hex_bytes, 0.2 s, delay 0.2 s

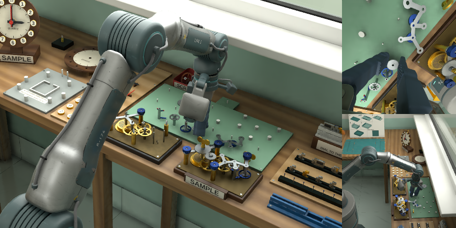R 124 916 1267, -3 99 -14, -22 -14 -96, 25. Base. Camera 934, 3 56 83, 100 -5 0

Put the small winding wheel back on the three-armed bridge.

8997AE7D7831A787F1C2F800800800
